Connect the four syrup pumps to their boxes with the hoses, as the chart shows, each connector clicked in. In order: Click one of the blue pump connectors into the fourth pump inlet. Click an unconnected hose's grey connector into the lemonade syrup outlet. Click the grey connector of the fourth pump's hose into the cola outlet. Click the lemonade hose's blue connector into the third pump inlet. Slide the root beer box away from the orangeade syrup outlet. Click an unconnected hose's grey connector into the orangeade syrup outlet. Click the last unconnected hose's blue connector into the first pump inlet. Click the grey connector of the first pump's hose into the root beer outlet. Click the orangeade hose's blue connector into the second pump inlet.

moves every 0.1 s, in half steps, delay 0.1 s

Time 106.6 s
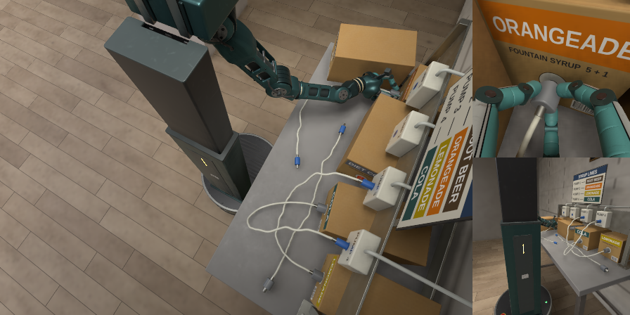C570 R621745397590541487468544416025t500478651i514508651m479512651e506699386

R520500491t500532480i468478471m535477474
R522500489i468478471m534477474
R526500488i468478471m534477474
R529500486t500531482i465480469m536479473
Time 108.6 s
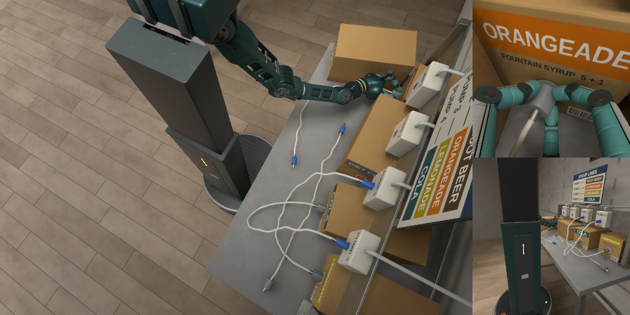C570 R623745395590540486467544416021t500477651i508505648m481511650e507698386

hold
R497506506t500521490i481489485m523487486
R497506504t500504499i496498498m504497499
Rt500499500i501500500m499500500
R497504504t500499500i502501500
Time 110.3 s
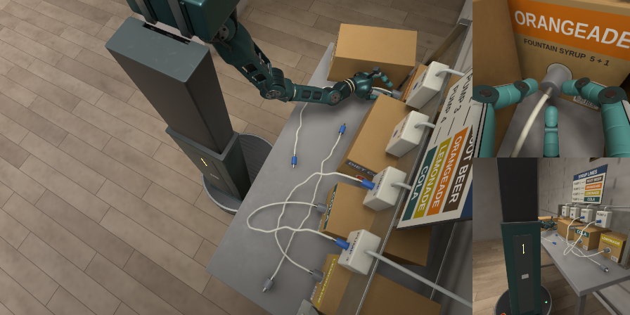C570 R616745400594532489475542413037t500472652i522512651m476514652e500702386

R499498496498498498500t500510501i493496501m509495501
R500500498t500507500i496498500m505497500
R502502500t500505500i496498500m505497500
R504500503t500504499i495497498m505497498
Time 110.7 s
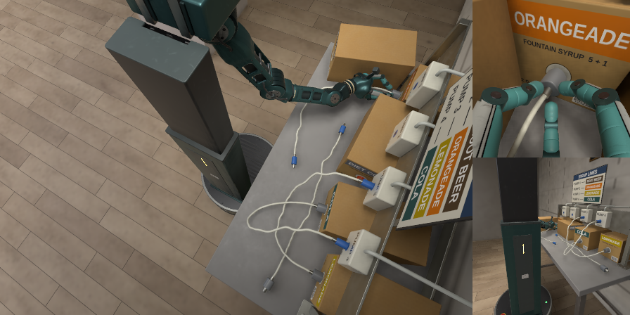C570 R616745399594531489476542412023t500480653i517510653m482510653e500702386

Rt500509496i488493494m513493494
Rt500502499i497498498m504498498
R500500498t500499501i503501502m498501501
Rt500496502m495503502
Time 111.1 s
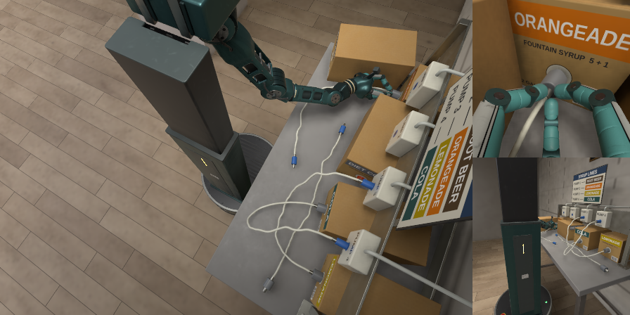C570 R616745399594531489476542412011t500485651i512507650m489506650e500702386

R502498498m496503502
Rm498501501
R502498498
R505500497
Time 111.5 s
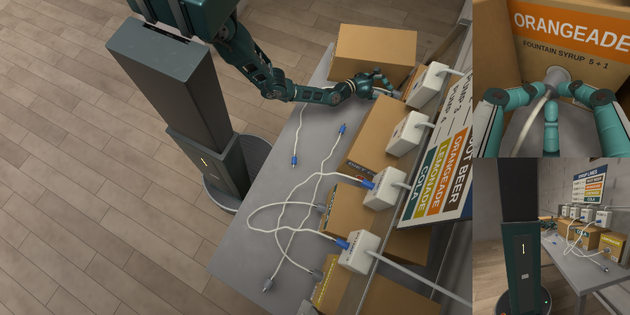C570 R616745399594531489476542412019t500482652i515509653m484509652e500702386

R509500495t500501500m501500500
R511500492
R511500492
R513498492
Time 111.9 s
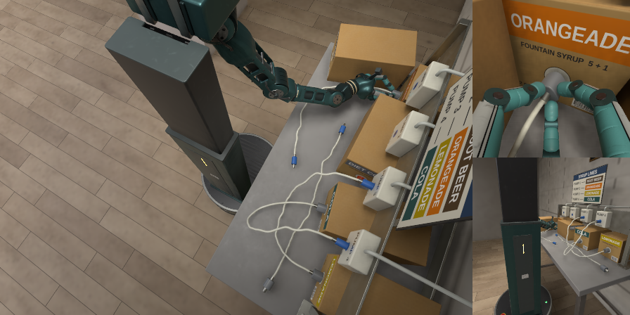C570 R618745399594531490476542412019t500482652i515509653m484509653e502701386

R518498491
R520498489
R522498487
R525498486m503498499
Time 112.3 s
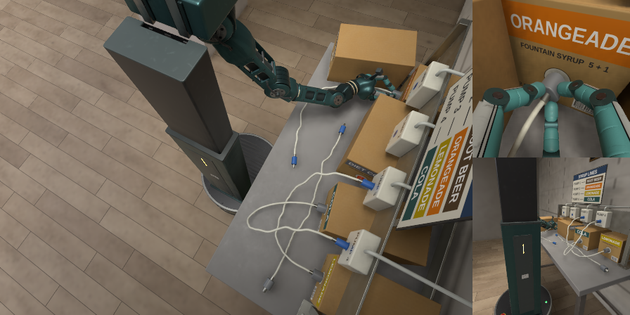C570 R618745398594531490477542412020t500483652i515509653m483510653e504700385

R527498484
R531498483m504498499
R535498481t500500501i500500499m505497499
R538498478t500501500i495497498m506497498
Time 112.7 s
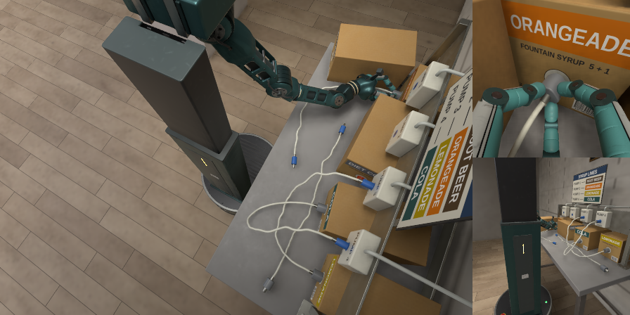C570 R619745398595531491478542412020t500483651i515509653m482510653e507698385

R540498476t500504499i492495496m509495496
R511508498500500502500 B500500500
hold
hold
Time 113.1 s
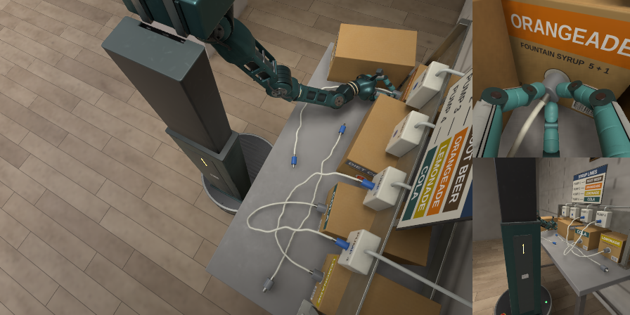C570 R618745398595531492479542412019t500483651i514508652m484509652e507698385

hold
R513504496
hold
R511506498
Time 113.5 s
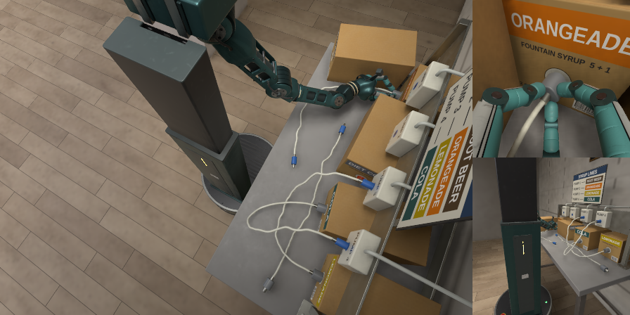C570 R618745398595531492479542412019t500483651i514508652m484509652e506699385

R506506501
R504506501
hold
hold
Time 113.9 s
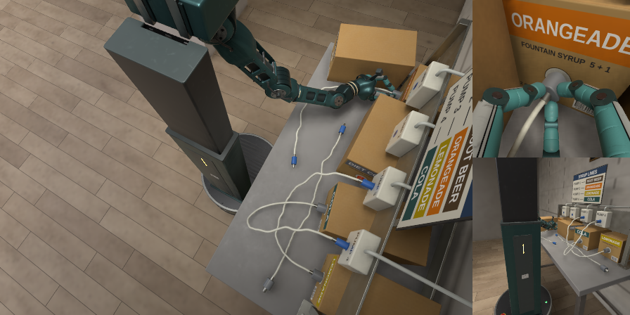C570 R618745398595531492479542412018t500483651i515508652m484509652e505699385

R494498499500500498500m507496497
R482492499501500496500t500499500i497498498m502499498
R467482503498496489500t500491501i507504500m493504500
R452476507494492485500t500485501i515509502m486508502
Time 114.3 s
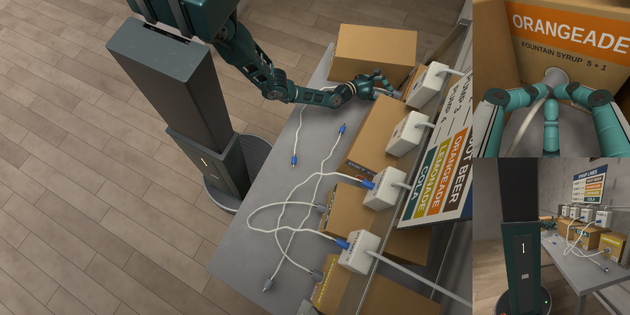C570 R616744398595529492480542412012t500484651i511506650m488507650e501701385

R446474508489486480500t500487501i515509502m487508502
R448474508483480479500
R452478507479476478500
R455482505477476480500
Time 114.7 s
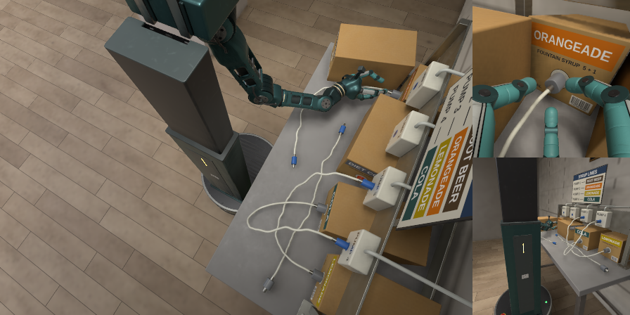C570 R605739401599516502496535406044t500470652i526515652m474515652e490706384

R452484496475476482500
R449484488472476483500
R449490476472478485500
R452496468470480487500
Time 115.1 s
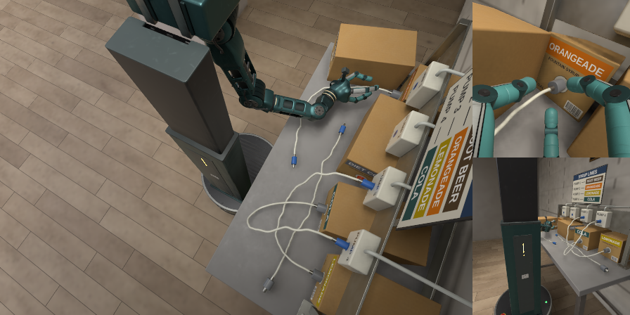C570 R595735400598505517516516403045t500469652i527515652m474515652e482708381

R456502461467482491500
R459504455466482495500
R461506453466482499500
R463506456465482501500
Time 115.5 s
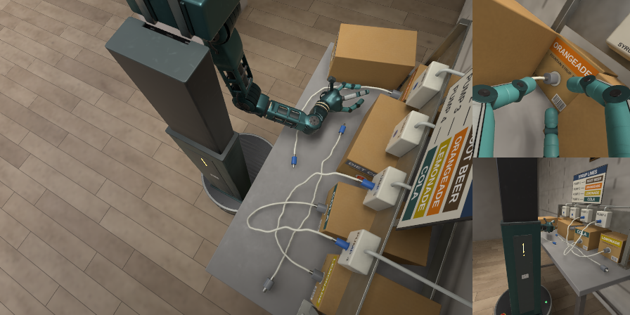C570 R585735392595505529530491405045t500469652i527515652m474515652e477709379

R466508456465484503500
R468508456467484505500
R472508457466484509500
R474508457466484511500
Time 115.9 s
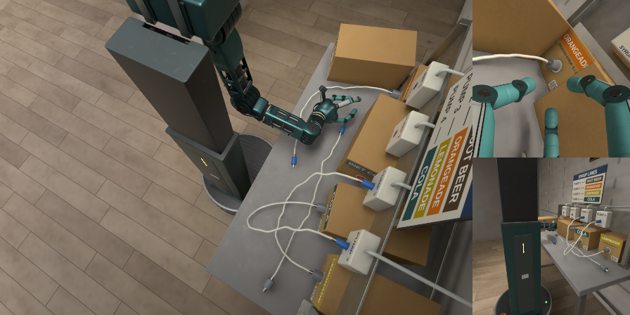C570 R577737383591516539542470414045t500469652i527515652m474515652e476709377

R476510458468484513500
R476510458469484515500
R478512458469484517500
R481514456473486520500
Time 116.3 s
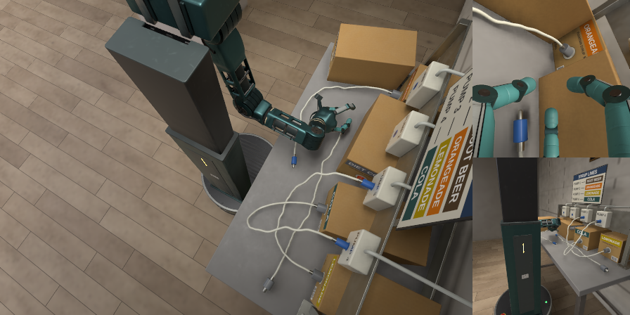C570 R572740374583535543555456429045t500469652i527516652m474515652e478708374

R479518452478494521500
R475524452487500520500
R480522462496504514500
R488516476501506508500
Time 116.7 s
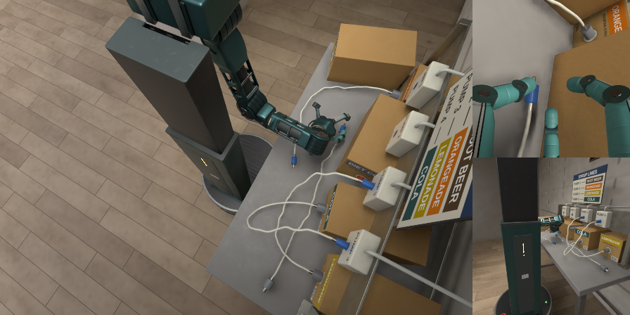C570 R566745364575552540564456437045t500469652i527516652m473515652e482707370

R494508489501504504500
hold
hold
R506506503500498502500
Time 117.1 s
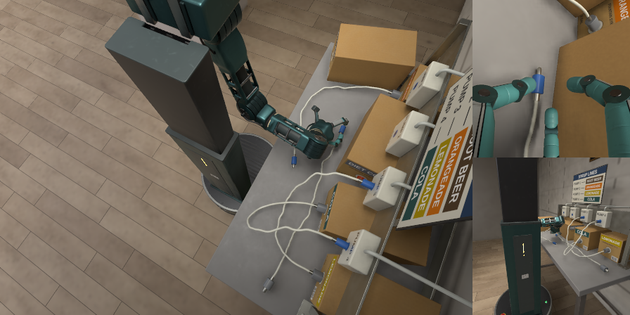C570 R565746362575553539564458436045t500469652i527516652m474515652e482707369

R513514506500494502500
R521524509497486506500
R526530512493480509500
R526532512493480509500
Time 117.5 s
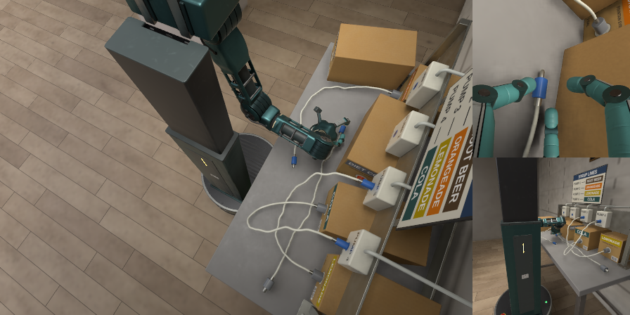C570 R568750363570556544569459441045t500469652i527516652m473515652e485705367

R523530510494482509500t500503500i498499500m502499500
R513524508t500508500i493496500m507496500
R507518505498496502500t500512500i490494500m510494500
R502512502t500512500i490494500m510494500
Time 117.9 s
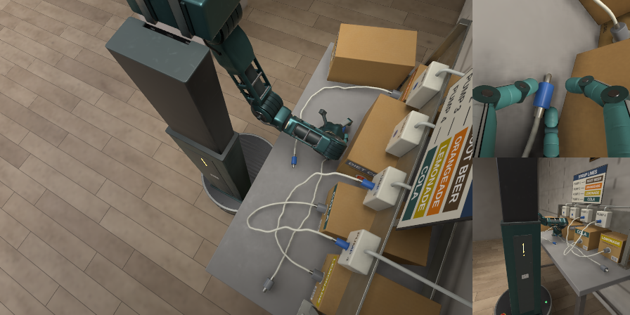C570 R572756365563561549577461450036t500475652i524514653m477513652e495702363

Rt500510501i489494500m510494501
R500508502500500502500t500504497i493496496m507496496
Rt500516489i480488485m523487484
Rt500527480i470483473m535480469
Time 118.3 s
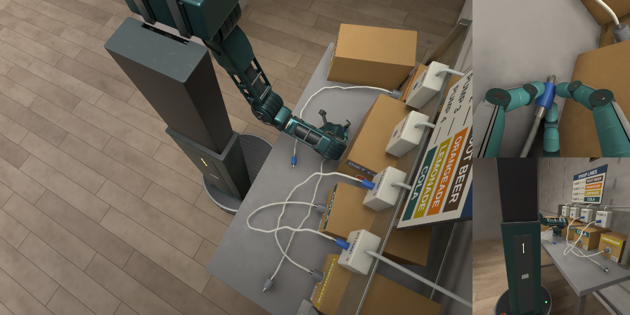C570 R572756365562561549577460451019t500481653i512507651m482510653e495701363

Rt500530480i473484475m536479469
R498508500i475485478m535480471
Ri477487482
Ri479488485
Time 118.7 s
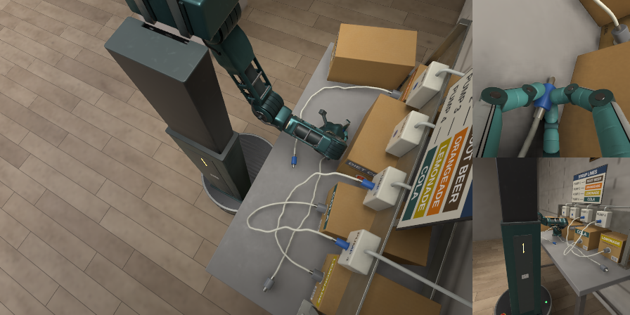C570 R572756366563560549577460451012t500482651i506504644m484509650e496701363

Ri481489487
Rt500528482i484490488
hold
hold
Ri485491490
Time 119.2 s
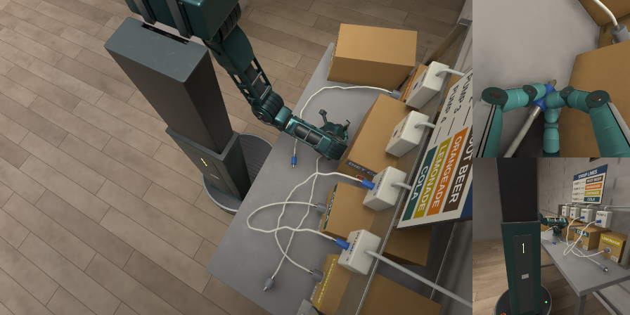C570 R573756365563561549577460451007t500483650i501501640m486508650e496701363

R498512502
R497510504500504502500
R499502506500506502500
R499492506500508502500
R502480511500512502500
R502468511500516502500
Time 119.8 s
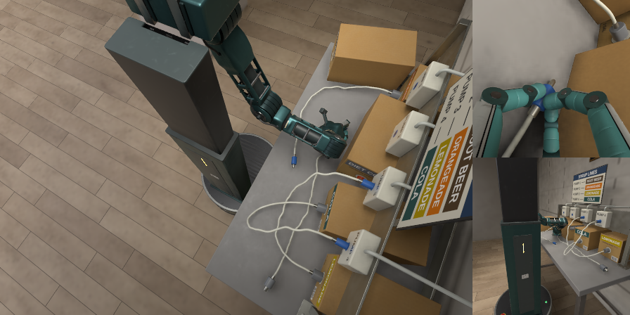C570 R573755366564561547576460449007t500485650i496498638m487508650e494702364

R502462511502516500500t500523485i501500502m530483474
R503464509502514498500t500517490i509505509m524486482
R501476506500510498500t500512493i515509513m517490488
R502488502t500509495i515509512m511493493
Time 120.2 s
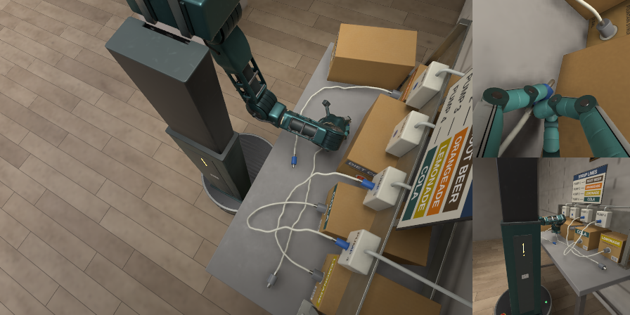C570 R573748368568562540570461440011t500484650i489494634m488507649e490704368

Rt500510496i506504507m513492493
Rt500513495i502501505m517490490
Rt500497504i519511516m494503504
Rt500497503i519511515m497502503
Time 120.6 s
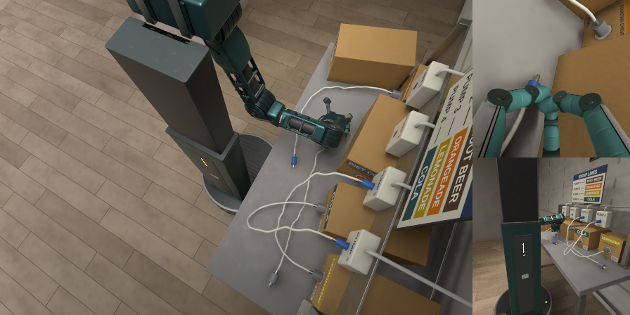C570 R574746368569561538569460439002t500490649i493496637m491505649e489705369

Rt500498502i518510515m497501503
Rt500499500i514508509m500500501
Rt500493501i510506503m495503501
R498500500t500487500i512507500m490506500
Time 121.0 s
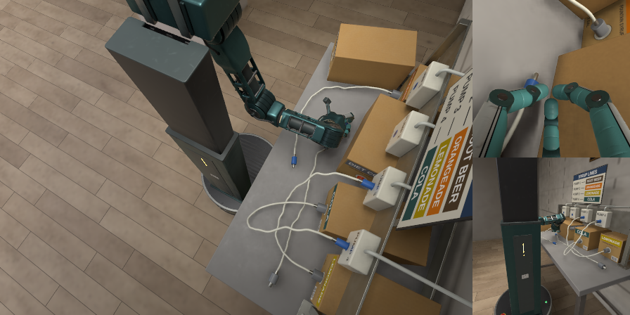C570 R574746368569561538569460439009t500487652i510506652m488507652e489705368

R496498499t500485500i513508500m487507500
R496498497
R496498497
R496498497
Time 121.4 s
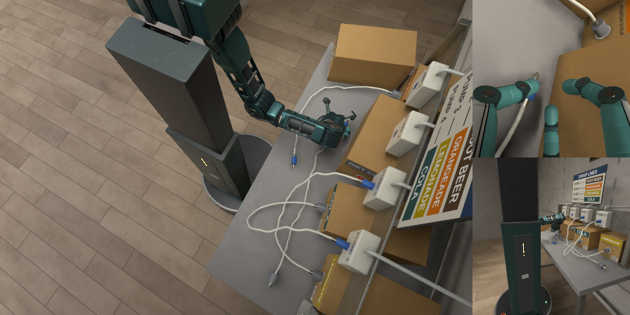C570 R573746368569561538569460439038t500472652i523513652m477513652e489705369

R494500497
hold
R496500499
R498498500
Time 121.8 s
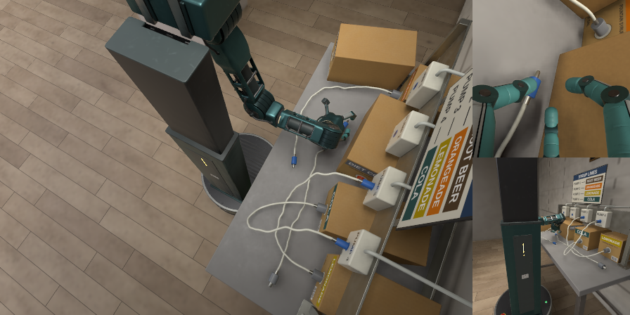C570 R572746367569561538569460439042t500470652i525515653m475515653e488705369

hold
hold
R500506500500498500500
R502514502500494500500
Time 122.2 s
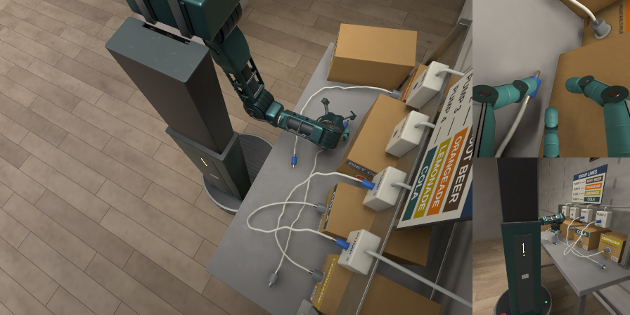C570 R572746367569561538569460439042t500470652i525515653m475515653e488705369

R503526505502486498500
R505536507503480496500
R505538505503478496500
R507532505500480498500t500502500i497499500m503499500
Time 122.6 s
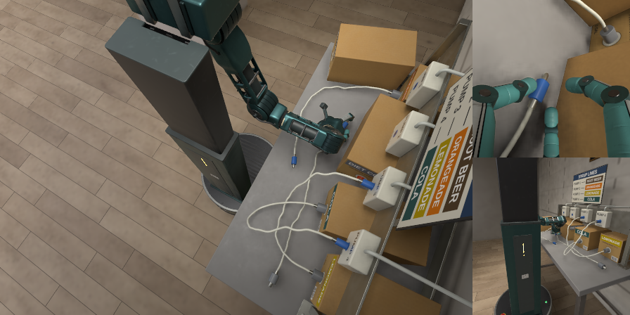C570 R573752368566559547574460447042t500470652i525515653m475515653e491704367

R505524505500488500500t500508500i493496500m507496500
R503516505t500511500i490494500m510494500
R502510502t500511500i489494500m511494500
R500506500500500500500i495497500m505497500
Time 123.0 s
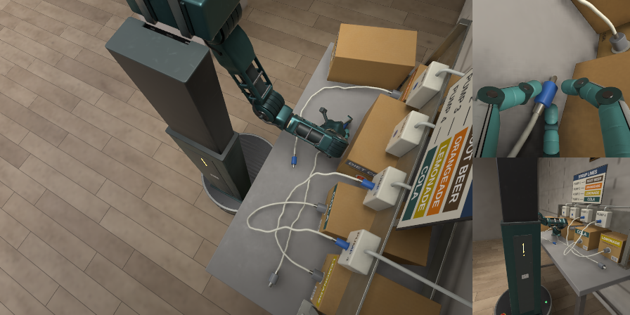C570 R574756369562559552578460452026t500479652i519511653m482511653e496701364

R500506500t500511495i485491491m515491491
Rt500522486i473484478m529483477
Rt500530479i466480468m538478465
R500506500i472484474m537479467
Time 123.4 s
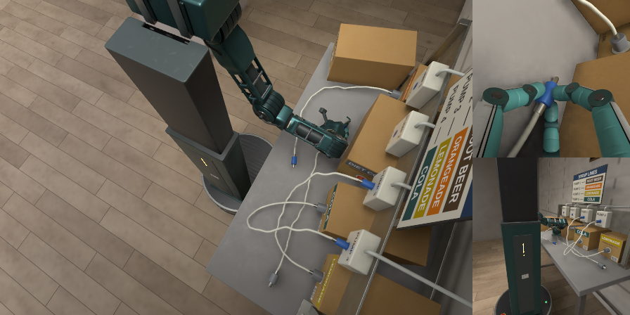C570 R574757369562558552578459452013t500482651i508505648m485509651e496701364

Ri475485479m536479468
Ri477487482
R500510500t500529480i478487484
hold
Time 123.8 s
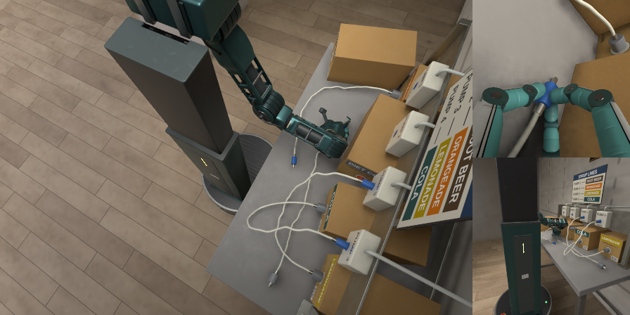C570 R574756369563557553578459452011t500483651i506504645m485509651e497701364

hold
Ri478487485m536478467
Ri479487485m536478467
Rm536478467
Rt500530480m536478467
Ri479488486m536477467
Rt500530479m536477466
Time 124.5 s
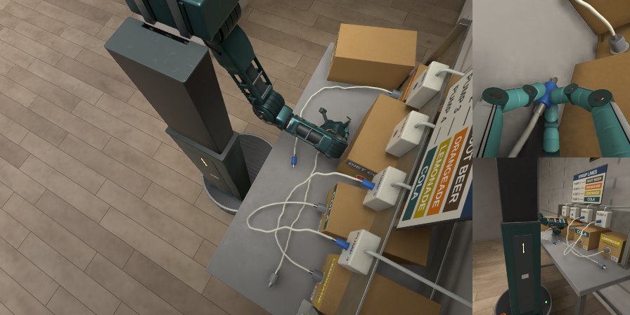C570 R574756369563557553578459452011t500483651i506504645m485509651e497701364

R500508500m535477466
R500504500497502504500m535477466
R502494502497506504500i480488486m535477466
R501484504498508502500i480488486m535476466
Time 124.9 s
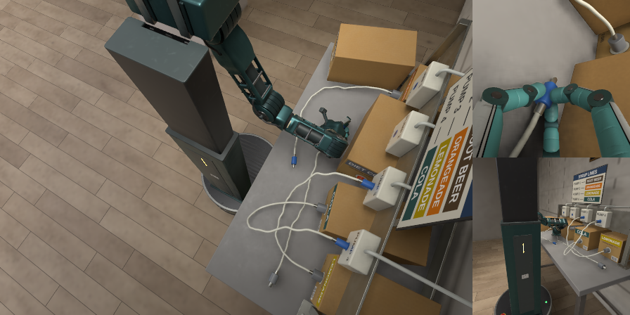C570 R574756369563558552578459452011t500483651i506504646m485509651e496701364

R501470508500510500500t499530479m535476466
R501460508500510500500t499525483i486492491m530478473
R501462508500510500500t499522487i492495496m526480479
R503470507500508500500t499522487i492495496m526480479
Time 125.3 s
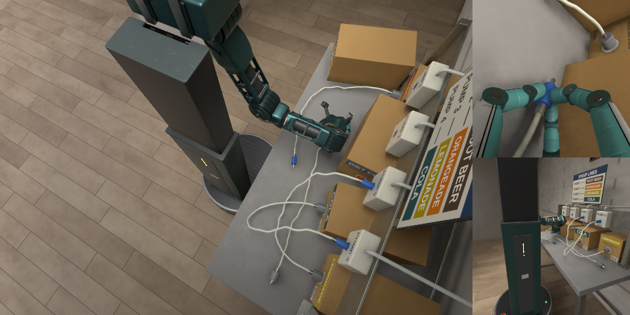C570 R574750371566559547574459447011t500483651i506503646m485509651e493703367

R502484502t499522487i492495496m526480478
R502494500t499522487m526480478
Rt499522486i492495496m526480478
Ri493495497m526479478
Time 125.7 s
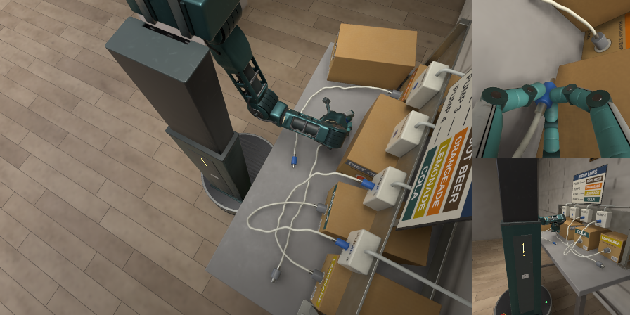C570 R575747371567559545573460445011t500483651i506503646m485509651e491704368

Rm526479478
Rt499523486m526479477
Rt499523486m526479477
Rt499523486m526479477
R501498506500502500500t499523486m526479477
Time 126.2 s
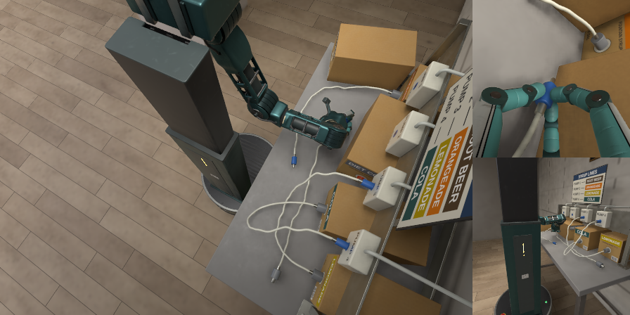C570 R575747371567559545573460445012t500483651i506504648m485509651e491704368

R505492517500504500500t499523486i493495496m526479477
R506486535498508500500t499523486i493495496m526478477
R503482557498516498500t499523486i493495496m526478477
R494478574501522496500t499523486i493495496m526478477
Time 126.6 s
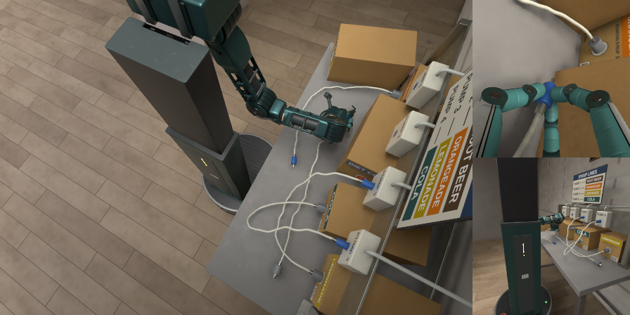C570 R576745376569559542570459442012t500483651i506504648m485509651e490705370

R485468579501528494500t499523486i494495497m526478477
R484454574501532494500t499523486m526478477
R492442565501532496500t499525484i492494495m528477474
R505432558500530498500t499525484i492494495m528477475
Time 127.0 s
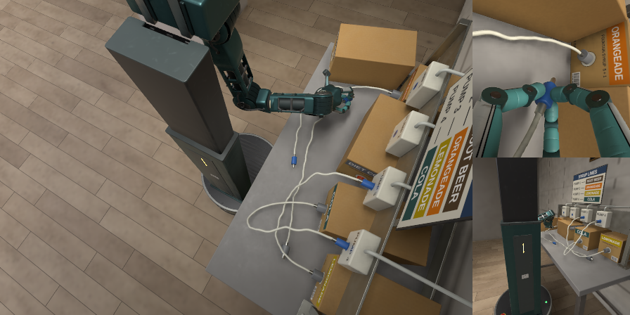C570 R574737392578557526555457428012t500483651i507504648m485509651e477709379

R514428551500526500500t499524485i494496496m526478476
R521428548502526498500t499525484i492494495m528477474
R523430548505526497500t499528481i488492492m531475470
R526434551503524494500t499531478i485490489m534474465
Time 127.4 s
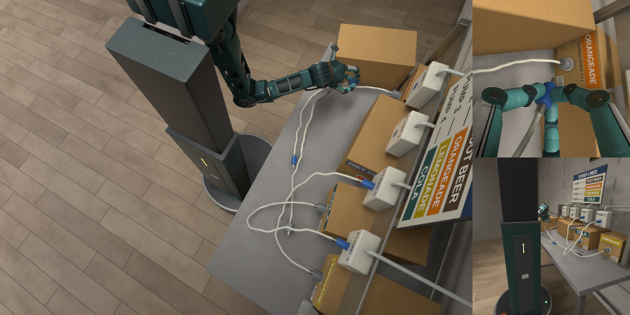C570 R578722402582556510539457419012t500483651i507504648m485509651e476709383

R530436553503522492500t499532477i483489487m535473463
R532438554504522488500t499532477i483489488m535473463
R536440552503522484500t499530478i484490488m535473463
R540440543499524482500t499530479i484490488m535473463
